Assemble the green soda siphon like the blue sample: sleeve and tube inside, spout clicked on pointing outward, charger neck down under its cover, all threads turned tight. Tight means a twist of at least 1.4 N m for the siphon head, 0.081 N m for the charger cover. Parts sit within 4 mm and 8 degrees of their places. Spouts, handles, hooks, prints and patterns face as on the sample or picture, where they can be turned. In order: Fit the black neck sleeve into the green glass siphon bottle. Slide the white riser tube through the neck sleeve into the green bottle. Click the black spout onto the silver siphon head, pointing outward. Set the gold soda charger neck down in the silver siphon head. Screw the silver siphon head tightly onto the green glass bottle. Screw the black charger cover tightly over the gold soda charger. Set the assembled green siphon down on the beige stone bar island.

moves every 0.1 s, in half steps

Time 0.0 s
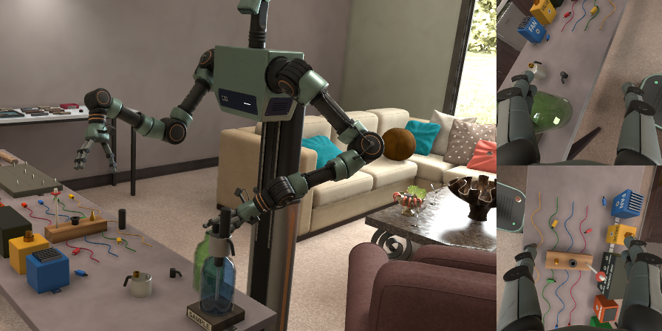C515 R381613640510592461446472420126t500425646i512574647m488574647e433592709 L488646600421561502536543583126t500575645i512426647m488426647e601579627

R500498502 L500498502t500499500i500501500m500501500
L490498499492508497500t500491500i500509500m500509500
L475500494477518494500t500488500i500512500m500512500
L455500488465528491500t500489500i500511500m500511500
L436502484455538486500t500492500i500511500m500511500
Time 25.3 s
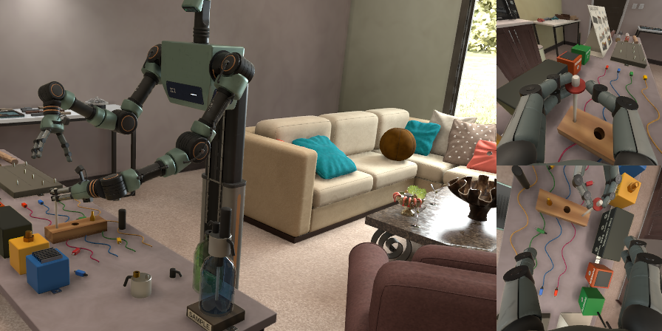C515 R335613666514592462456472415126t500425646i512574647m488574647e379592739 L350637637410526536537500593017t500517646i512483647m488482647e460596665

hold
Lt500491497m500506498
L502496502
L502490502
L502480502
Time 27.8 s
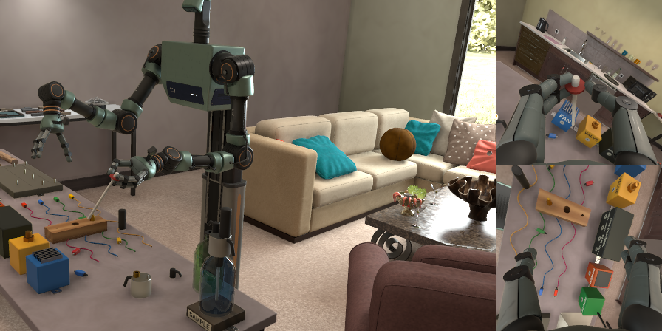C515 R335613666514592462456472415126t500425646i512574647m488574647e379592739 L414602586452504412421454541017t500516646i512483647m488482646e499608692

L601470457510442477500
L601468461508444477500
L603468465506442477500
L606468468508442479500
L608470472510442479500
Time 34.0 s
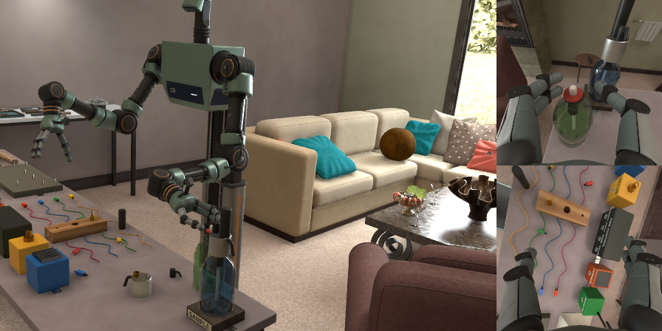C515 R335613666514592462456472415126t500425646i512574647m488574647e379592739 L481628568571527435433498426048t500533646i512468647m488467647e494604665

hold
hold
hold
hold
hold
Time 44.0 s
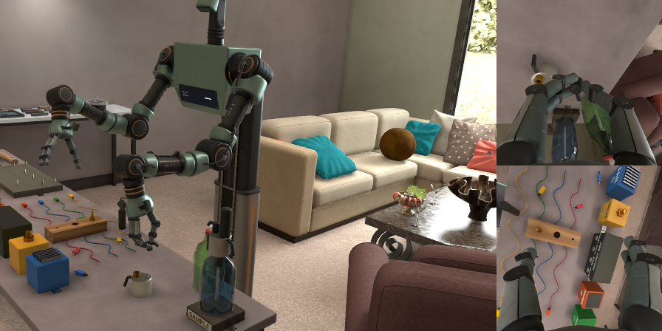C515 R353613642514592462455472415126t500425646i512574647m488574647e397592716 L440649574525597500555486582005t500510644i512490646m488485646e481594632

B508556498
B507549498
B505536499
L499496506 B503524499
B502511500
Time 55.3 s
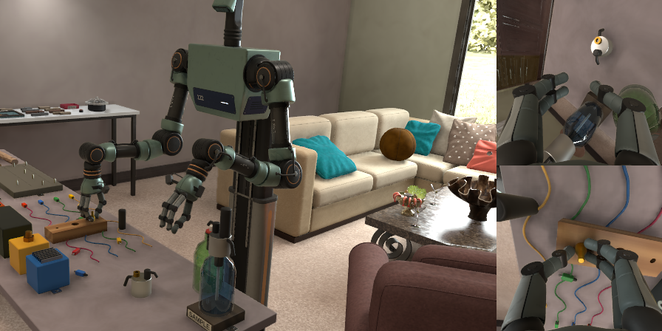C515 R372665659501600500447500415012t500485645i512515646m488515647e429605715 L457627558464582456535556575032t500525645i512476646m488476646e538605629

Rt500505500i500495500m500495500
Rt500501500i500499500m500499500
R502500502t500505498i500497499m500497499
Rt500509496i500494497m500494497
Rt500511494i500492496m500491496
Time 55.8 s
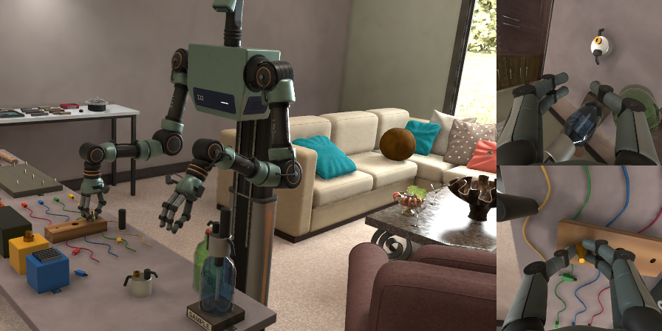C515 R372665659500600500447500415008t500488645i512512646m488513647e429605715 L457627557464582456535556575032t500525645i512476646m488476646e538605629

Rt500510495
Rt500510496m500491497
Ri500492498
hold
R502496504
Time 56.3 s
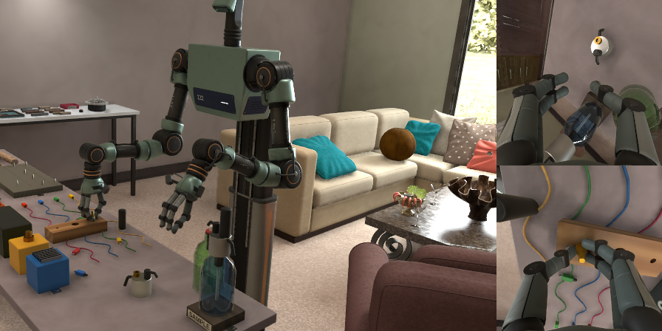C515 R372665659500600500447500415007t500488645i512512647m488513647e429605715 L457627558464582456535556575032t500525645i512476646m488476646e538605629

hold
hold
hold
R500490502 L484496518511506507500t500509500i500491500m500491500
R500478502 L463494533523512514500t500513500i500487500m500487500
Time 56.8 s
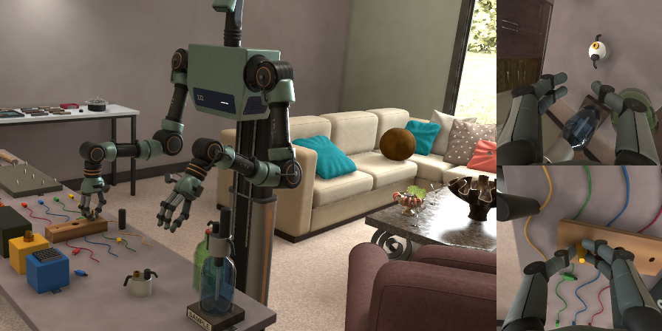C515 R372664660501600500447500415007t500488645i512512647m488513647e429605715 L454627560460583461536553577040t500529645i512472646m488472646e537605628

R502464500498500500500 L444490549534518519500
R504454498494498499500 L433490560544520522500
R511440489482496498500 L426486567552522523500m500497500
R516430478471494495500 L424484569558524521500
R529426463457490488500 L428482567562526519500
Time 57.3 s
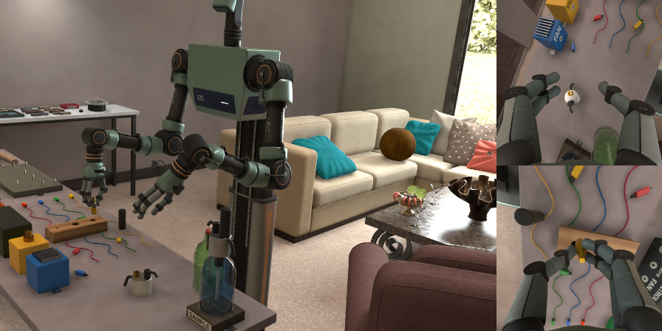C515 R375649655504599484450488415007t500488645i512512647m488513647e430606718 L435624577442581509545522587057t500538645i512463646m488463646e528604621

R538428452448488483500 L433480562564524516500
R547430440444486477500 L441480556563522512500
R554432433441486471500 L446482551565522510500
R558432429440490463500 L452482548569520510500
R558432431442492459500 L458482544569518508500
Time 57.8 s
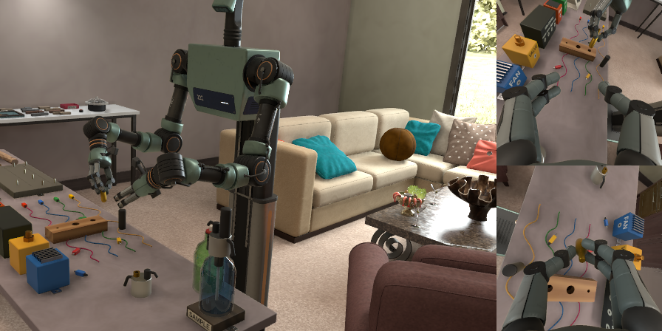C515 R387632639526578443452459422007t500488645i512512647m488513647e427606726 L421620591442557558559481578057t500538645i512463646m488463646e511599613

R554434435446496453500 L466482541571516506500
R549440441451500446500 L473484537571512504500
R544448448457504444500 L479490530569506504500
R538456454463506443500 L484492524564504502500
R529470465471506450500 L491494517552500501500
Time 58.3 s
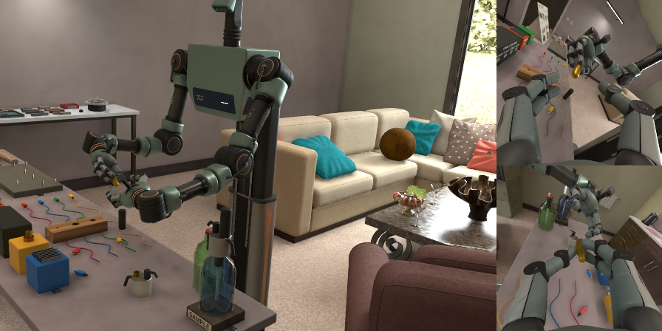C515 R401615622552523418428459443007t500488645i512512647m488513647e428606725 L413615601448502585568440543057t500538645i512463646m488463646e497592608

R522478474478504460500 L497496512540498500500
R513488487488502477500 L501498508522500500500
L500498504508500499500
R502498502500500498500
R502498502
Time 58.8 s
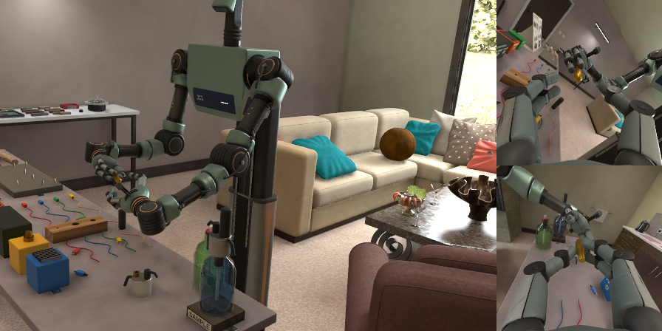C515 R403613619553510416422467447007t500488645i512512647m488513647e430606723 L413614602447490584567434534057t500538645i512463646m488463646e494590607

hold
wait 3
L504498504
hold
hold
hold
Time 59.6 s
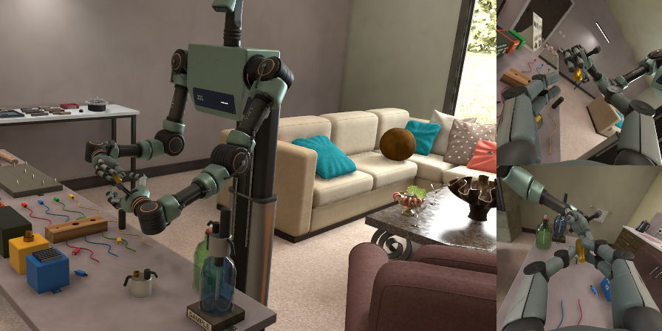C515 R403613619553510416422466447007t500488645i512512647m488513647e430606723 L413615602447490584567434534057t500538645i512463646m488463646e494591608

L499498510500498500500t500495500i500505500m500505500
L496496518502496502500
L492496525504496502500t500495500i500505500m500505500
L488496527504496502500t500496500i500505500m500505500
L486496527502498502500t500496500i500505500m500505500
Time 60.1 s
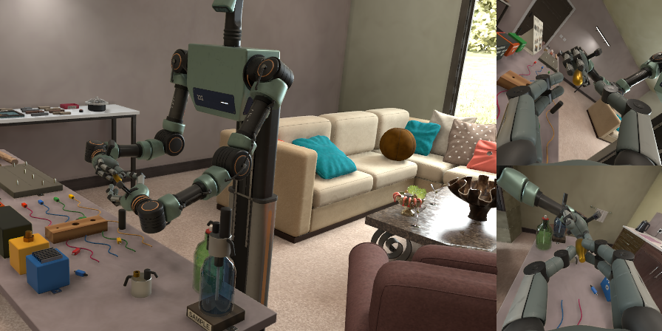C515 R403613619553510416422466447007t500488645i512512647m488513647e430606723 L411614607445487582567434535045t500532645i512469646m488469646e495594612

L486494527t500496500i500505500m500505500
L490494521t500496500i500505500m500505500
L491496517t500496500i500505500m500505500
L497498510t500496500i500504500m500505500
Lt500496500i500504500m500505500
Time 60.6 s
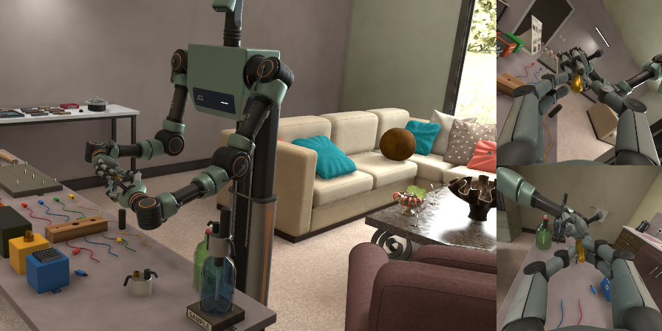C515 R403613619553510416422466447007t500488645i512512647m488513647e430606723 L408614611445487582567434535033t500526645i512476646m488476646e495595615

Lt500496500i500504500m500505500
Lt500496500i500504500m500505500
Lt500496500i500504500m500505500
Lt500496500i500504500m500505500
Lt500496500i500504500m500505500
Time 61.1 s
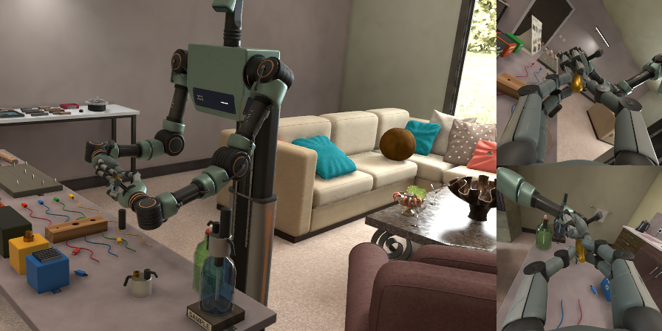C515 R403613619553510416422466447007t500488645i512512647m488513647e430606723 L408614610445487582567434535019t500520645i512482646m488484646e495595615

Lt500496500i500504500m500505500
Lt500496500i500504500m500505500
Lt500496500i500504500m500505500
Lt500496500i500505500m500501500
Lt500496500i500499500m500499500
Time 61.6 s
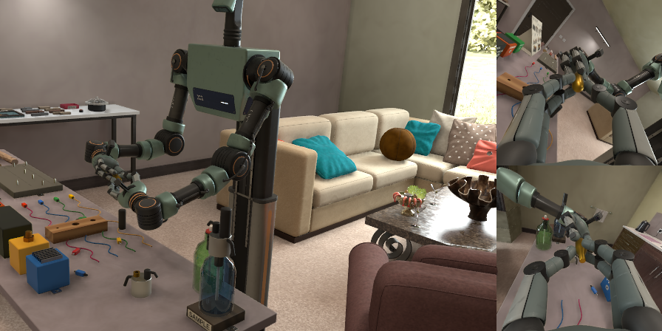C515 R403613619553510416422466447007t500488645i512512647m488513647e430606723 L408614610445487582567434535010t500515645i512486647m488488647e495595615

Lt500498499i500502499m500503499
Lt500495497i500506497m500508497
Rt500507497i500494497m500493497 Lt500492496i500510496m500511496
Rt500503499i500498499m500498499 Li500509497
Rt500499500i500501500m500501500 Lt500491497m500508497
Rt500498500i500502500m500502500
Rt500497500i500503500m500503500
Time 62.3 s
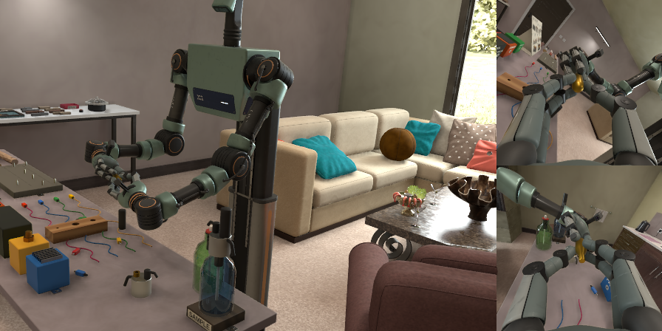C515 R403613619553510416422466447011t500486646i512513647m488514647e430606723 L408614610445487582567434535007t500513645i512487646m488490646e495595615

Rt500496500i500504500m500504500
Rt500491500i500511500m500509500
Ri500509500m500507500
Ri500506500
hold
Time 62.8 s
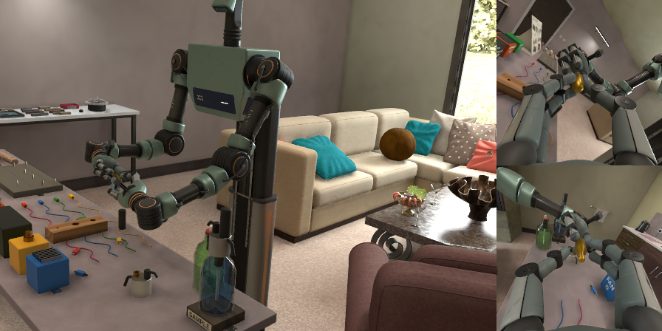C515 R403613619553510416422466447029t500476646i512523647m488523647e430606723 L408614610445487582567434535007t500513645i512487646m488490646e495595615

hold
hold
R495496514 L506498495498500500500
R486494527500502504500 L511498489496500500500
R477496538503502514500 L515500485486500501500
R472498547506504524500 L516500482472500501500
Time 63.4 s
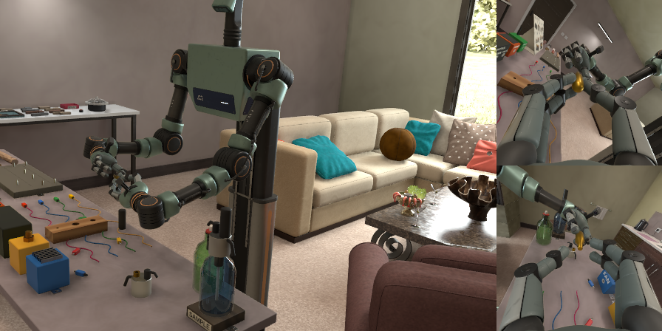C515 R399613625551515415424462447030t500476646i512523647m488523647e428606728 L410614607445493583567437540007t500513645i512487646m488490646e496595614

R467500553512506539500 L515502483458498500500
R463504558517506553500 L515504483446496499500
R458510564524506562500 L516510480435494496500
R454516566528508566500 L518518476431492494500
R446520569530508564500 L519526470433490490500
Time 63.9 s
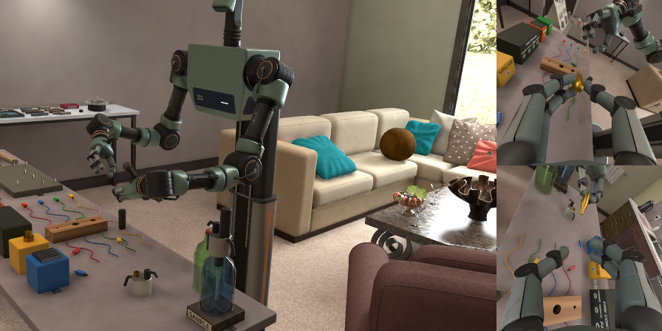C515 R387617641528553420447439441030t500476646i512523647m488523647e423605744 L414619601441539571563466570007t500513645i512487646m488490646e504599616

R440524572532508561500 L521532462436486486500
R436524572533510559500 L524540454440484481500
R434522572535512555500 L527548445444484477500
R430520573535514551500 L533554439447482473500
R428516571535516549500 L538556432449480470500
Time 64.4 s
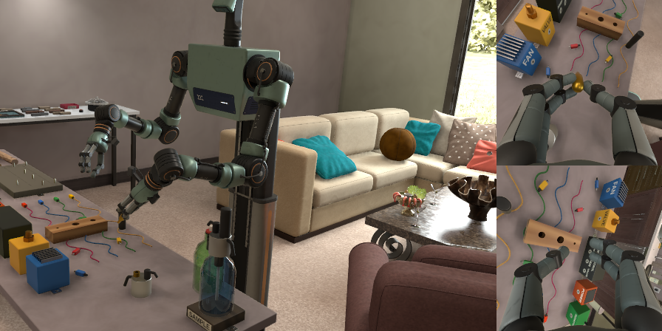C515 R367624661486579441472440425030t500476646i512523647m488523647e420601757 L421633586446578531547498588007t500513645i512487646m488490646e509602621

R432514568532516545500 L544556428451480468500
R439510564530516541500 L548552425453482466500
R449506555525516534500 L551544425455482466500
R463502539518514524500 L548534433459484468500
R480500524509508515500 L543524442463486473500
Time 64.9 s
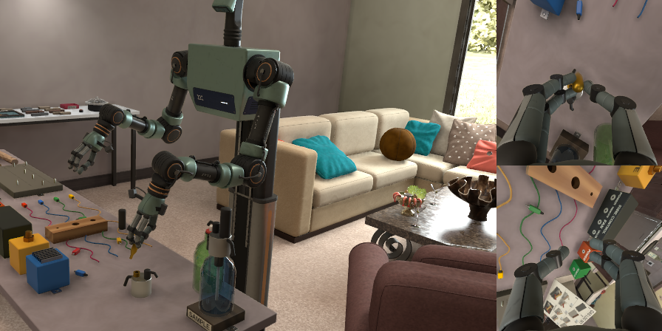C515 R353626675455581463478450416030t500476646i512523647m488523647e422601760 L433645565470595488536523591007t500513645i512487646m488490646e508604626

L534516457472490478500
L520508478485494487500
hold
L502498500
hold
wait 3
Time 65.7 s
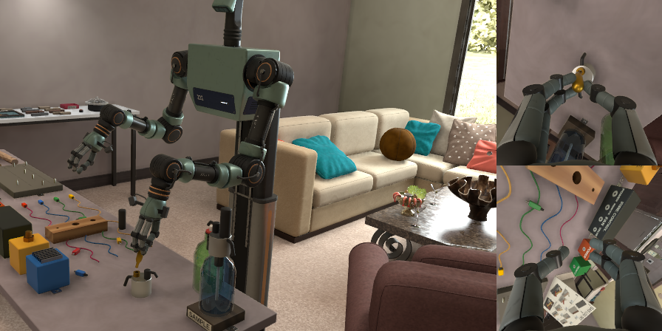C515 R352626676454581463479450416030t500476646i512523647m488523647e423601760 L437647561478595478534529589007t500513645i512487646m488490646e507604628

L502504500502502502500t500491496m500506498
L504508500504502502500
L504510498504502502500
L502512498
L502510500502500500500
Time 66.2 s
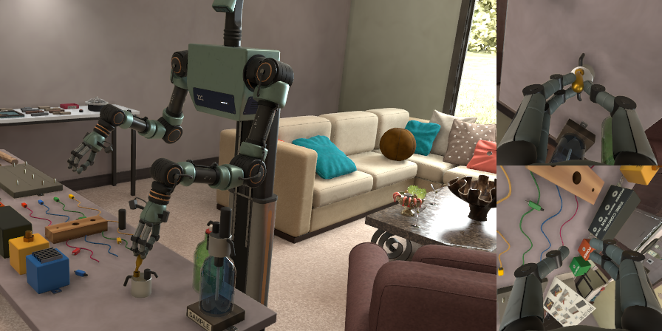C515 R353626676454581463479450416030t500476646i512523647m488523647e423601760 L437650560477595481535527590007t500513645i512487646m488490647e508604626

L504506504502500500500
L502500502502500500500
L502500502504500496500
L498498498507500491500
L496498496511500489500
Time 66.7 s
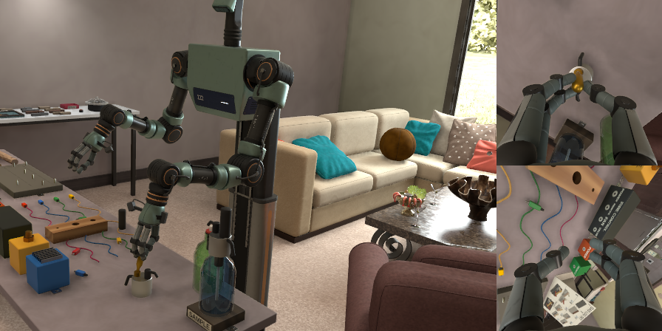C515 R353626676454581463479450416030t500476646i512523647m488523647e423601760 L437650560481597485536521591007t500513645i512487646m488490647e506603624

L493496493513500489500
L493498493513500489500
L495498492513500487500
L495496494513500487500
L493496495513500489500
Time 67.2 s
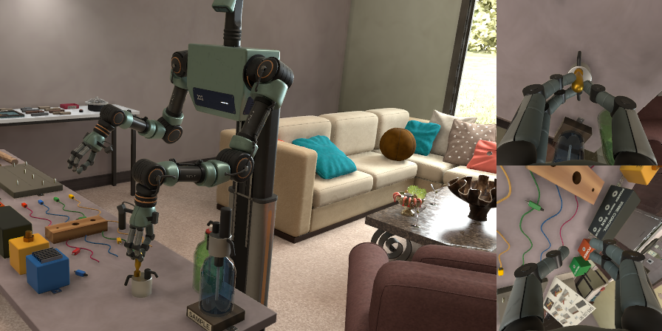C515 R352626676454581463479450416030t500476646i512523647m488523647e423601760 L435650558493600497538506592007t500513645i512487646m488490647e497597616

L495498494511500489500
L497500494509500491500
L498502498505500493500
L500504500
L502504502
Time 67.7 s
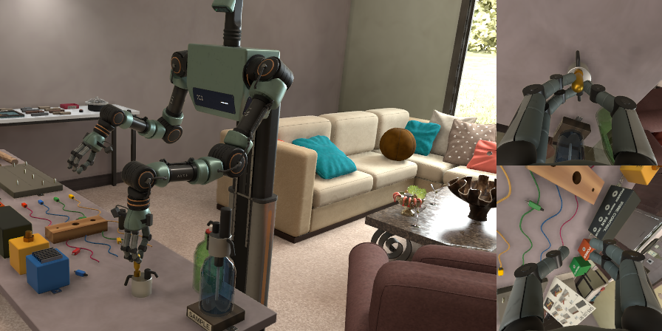C515 R352626676454581463479450416030t500476646i512523647m488523647e423601760 L434651557499600503538498593007t500513645i512487646m488490647e492592612

L502502500
hold
hold
hold
hold
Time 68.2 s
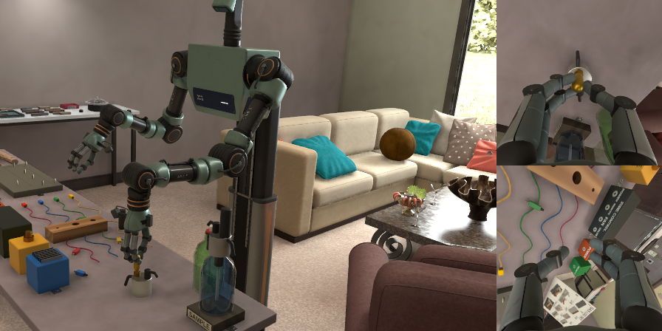C515 R352626676454581463479450416030t500476646i512523647m488523647e423601760 L434652557499600503538498593007t500513645i512487646m488490647e492592612

Lt500505499i500497499m500498500
Lt500504499m500496500
Lt500504499i500497499
Lt500505500i500496499
Lt500507501i500495500m500499500
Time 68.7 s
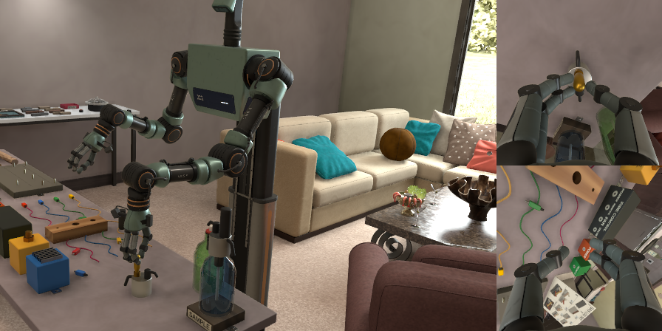C515 R353626676454581463479450416030t500476646i512523647m488523647e423601760 L434652557499600503538498593017t500519644i512483645m488486647e492592612

Li500494501m500501500
Lt500503501i500493501
Li500493501
Lt500501501i500493501
Li500493501
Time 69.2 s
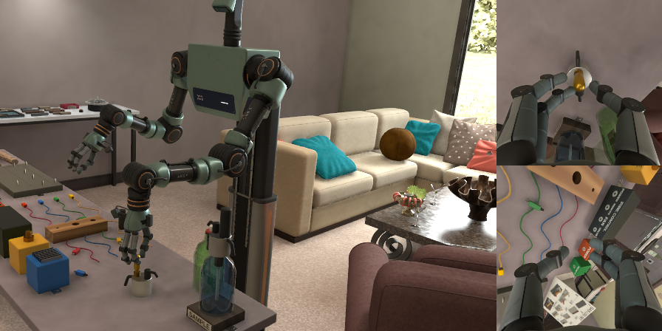C515 R353626676454581463479450416030t500476646i512523647m488523647e423601760 L434652557499600503538498593026t500524645i512473646m488487647e492592612

hold
hold
Li500498500
hold
Lt500503500i500504500m500486500
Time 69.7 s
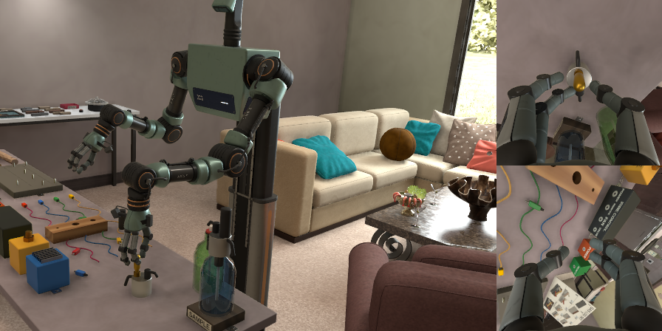C515 R353626676454581463479450416030t500476646i512523647m488523647e423601760 L434652557499600503538498593029t500524645i512469647m488487647e492592612

L502494502t500512500i500496500m500478500
L502490500t500520500i500487500m500472500
L502480500500504500500t500525500i500478500m500472500
L504472500500510500500t500523500i500477500m500475500
L508470499500524500500
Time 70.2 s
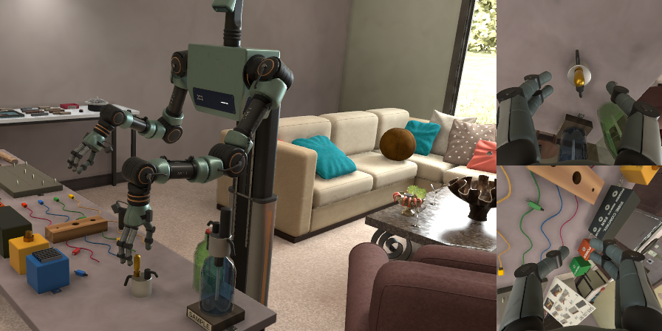C515 R352626676454581463479450416030t500476646i512523647m488523647e423601760 L434648557499600503541498591082t500550646i512451647m488452647e492592611

L510474499498540500500i500492499m500492499
L512484499496558500500
L514494499496568500500
L514500497498564500500
L512502497498554500500
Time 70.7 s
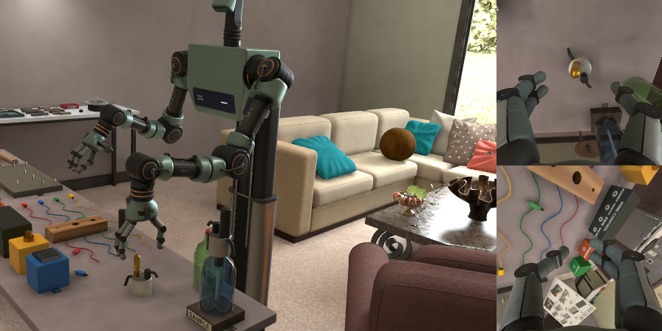C515 R353626676454581463479450416030t500476646i512523647m488523647e423601760 L437645556499600501580500560097t500557646i512443646m488444646e494593612

L506502499500532500500
hold
hold
hold
hold
L504512502498500500500t500493500i500506500m500506500
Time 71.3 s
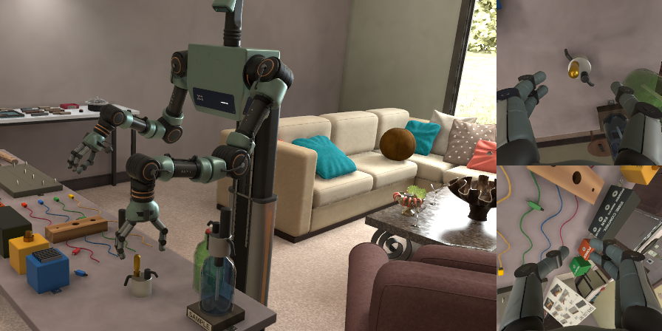C515 R352626676454581463479450416030t500476646i512523647m488523647e423601760 L437646556500600501588500548096t500557646i512444646m488444646e494593612

L504528502
L504544504500502498500i500506500m500506500
L502552502t500499499i500506500m500506500
L502558502i500506500m500506500
L502558502t500499500i500506500m500506500
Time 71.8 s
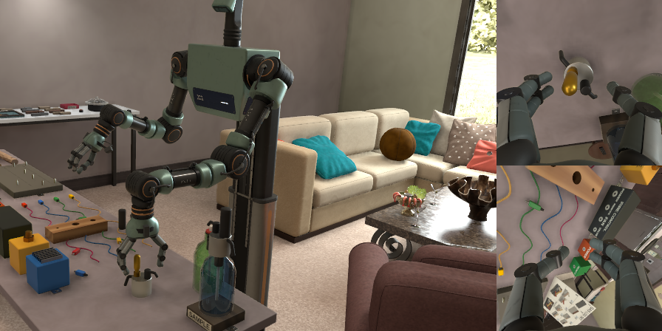C515 R352626676454581463479450416030t500476646i512523647m488523647e423601760 L438659556501600500588499547081t500551645i512453646m488453646e494593612

L502554502t500497500i500505500m500506500
L502544502t500496500i500505500m500505500
L502530502t500496500i500505500m500505500
L502518502t500496500i500505500m500505500
Lt500496500i500505500m500505500
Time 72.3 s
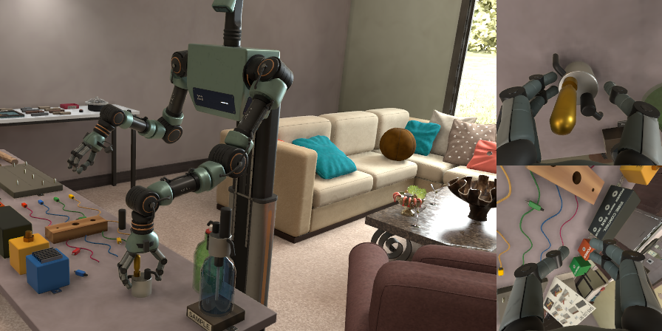C515 R353626676454581463479450416030t500476646i512523647m488523647e423601760 L438669556501600500588499547068t500546645i512460646m488461646e492592611

Lt500496500i500505500m500505500
Lt500495500i500505500m500505500
Lt500495500i500505500m500505500
Lt500495500i500505500m500505500
Lt500495500i500505500m500505500
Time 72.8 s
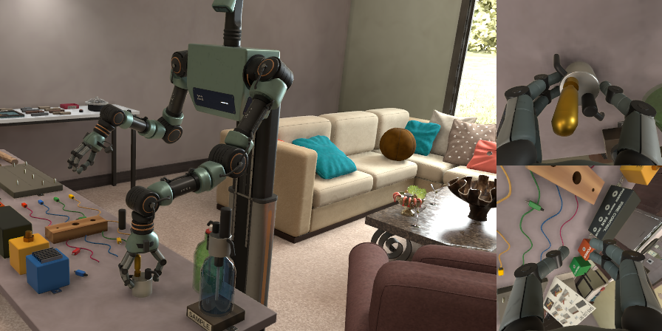C515 R353626676454581463479450416030t500476646i512523647m488523647e423601760 L438669556501600500588499547056t500540645i512466646m488467646e492592611

Lt500495500i500505500m500505500
Lt500495500i500505500m500505500
Lt500499500i500501500m500501500
Lt500487498i500509498m500509498
Lt500474493i500519495m500519495
Lt500465487i500526491m500526491
hold
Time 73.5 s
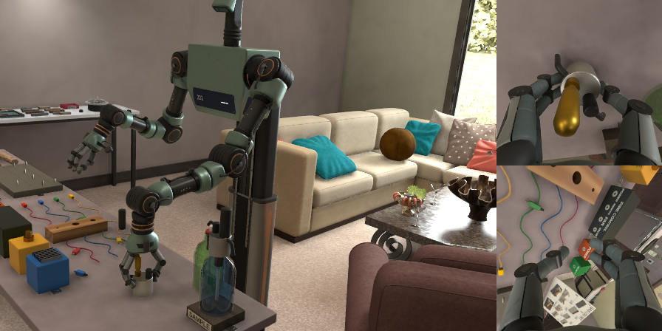C515 R353626676454581463479450416030t500476646i512523647m488523647e423601760 L438669556501600500588499547046t500534645i512471646m488471646e492592611

Lt500466488i500528491m500528491
R507504493497498494500t500492500i500508500m500508500 L500494500
R516516480491496485500t500483500i500516500m500516500 L502488500
R527530463483494471500t500477500i500523500m500523500 L502476504500504502500
R536542451476492460500t500474500i500526500m500527500 L505464510502508504500
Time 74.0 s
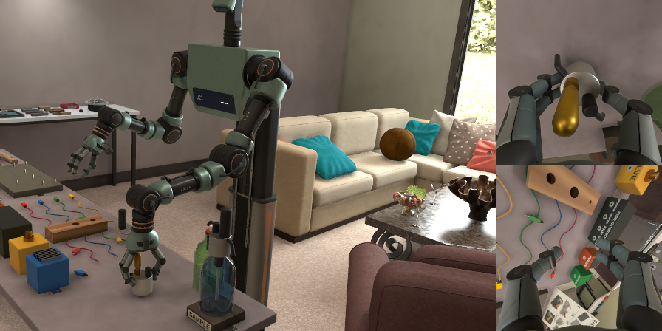C515 R356630671465583457475447419059t500461646i512537647m488537647e422601758 L438666557500600500589500546046t500534645i512471646m488471646e493593612

R539550444469494451500t500473500i500527500m500528500 L508456521507516509500
R541558440467498443500t500473499i500527499m500528499 L515450537511528515500
R541556440466504435500t500483500i500516500m500516500 L525456558514538521500
R541554446468508431500i500511499m500510499 L531466576514544527500
R540550454470512430500t500495499 L536478591513544531500
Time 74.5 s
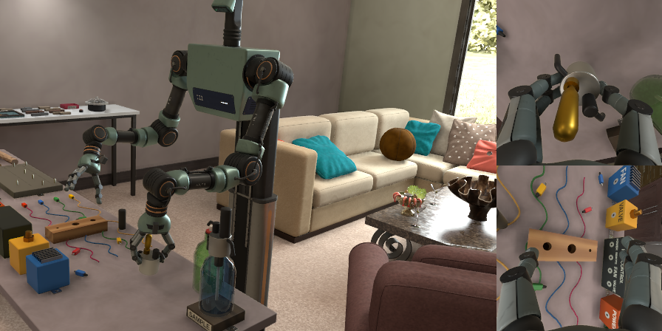C515 R367645655508574433445447435126t500428646i512571647m488572647e419603750 L442656569486598512597511521046t500534645i512471646m488471646e506601619

R539544462472514434500t500497499 L539486597507538532500
R532534471477514442500 L543492601499532528500
R526526482482512451500 L545494602494528527500
R517516490487508467500 L545494600490524525500
L546494592486518521500
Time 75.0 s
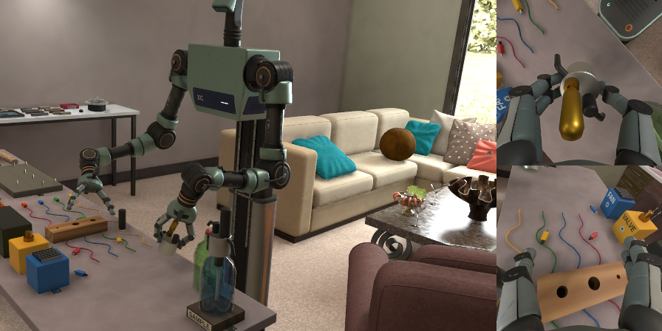C515 R375653647530549418418470452126t500425645i512574646m488574647e418604742 L453654595466593517593536492046t500534645i512471646m488471646e531607639

L543494578485512517500
R502498502 L536492561487508515500
L524494540491504511500
L512496519
hold
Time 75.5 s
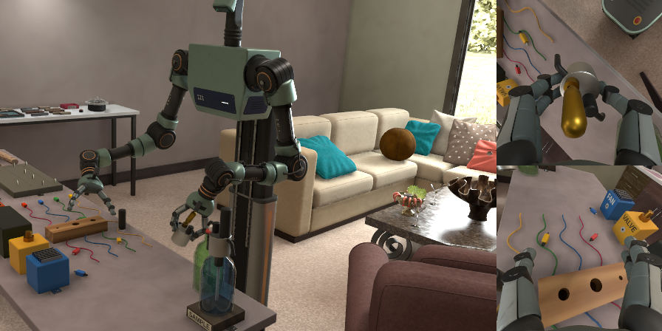C515 R375653647530549418417471452126t500425645i512574646m488574647e418604742 L460653609456589510587545481046t500534645i512471646m488471646e546605655

hold
hold
hold
hold
R504496504
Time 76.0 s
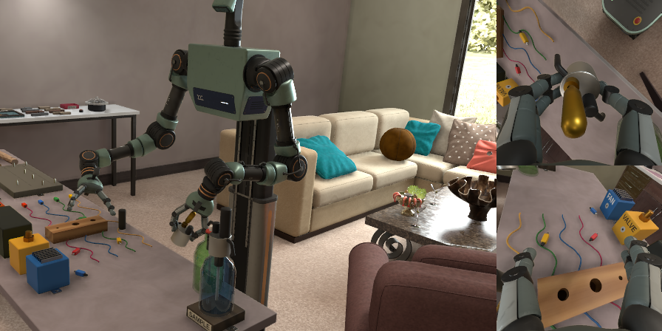C515 R375653647530549418417471452126t500425645i512574646m488574647e418604742 L460653609456589510588545482046t500534645i512471646m488471646e545605655

L502498502
hold
hold
B500501503
R502498500 B498505513
B496511527
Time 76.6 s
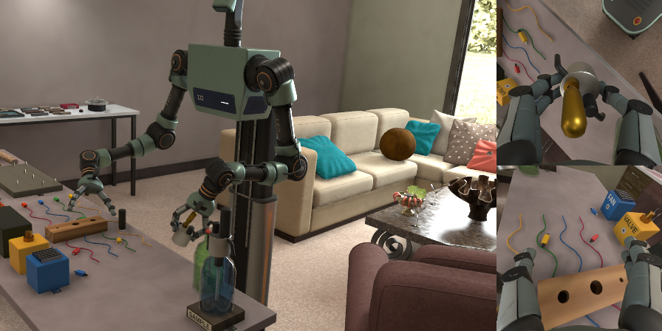C515 R376653645531549418418471451126t500425645i512574646m488574647e418604740 L462653608457590510588545483046t500534645i512471646m488471646e547605656

B493516541
B491520552
B490524563
B489527568
B488529574
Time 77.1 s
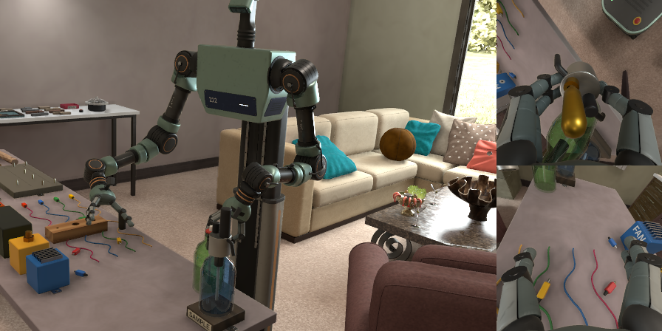C515 R402653618547549426429471435126t500425645i512574646m488574647e424604720 L493653599455589501589545501046t500534645i512471646m488471646e567605662

B487528575
B487527573
B488526571
B490524563
B491520554
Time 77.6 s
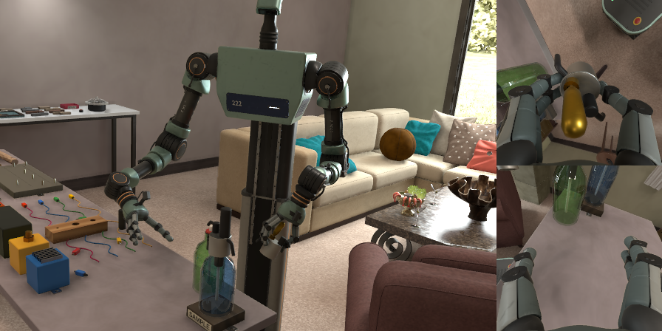C515 R442653591565549441449471419126t500425645i512574646m488574647e436604695 L535653596456589489586545524046t500534645i512471646m488471646e589605677

B493516541
B496511528
B498505513
L496496502500500498500
hold
